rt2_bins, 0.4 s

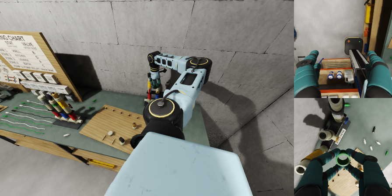R 180 -702 261, -7 -2 -100, -58 81 3, 11, tips 19 -13 130, 19 14 130, -19 7 129, -19 -6 129. L 291 259 446, 0 0 -100, 0 -100 0, 112, tips 19 66 131, 19 -66 131, -19 -66 131, -19 66 131. Base. Head -74 43. Camera 73 -81 715, 20 -71 -68, -96 -27 0

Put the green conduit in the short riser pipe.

0 126 92 138 127 130 128 255 128 128 128 129 128 127 128 128 128 128 127 128 128 128 128 128 128 128 0 128 128 128 128 128 128 128 128 128 128 128 128 128 128 128 128 128
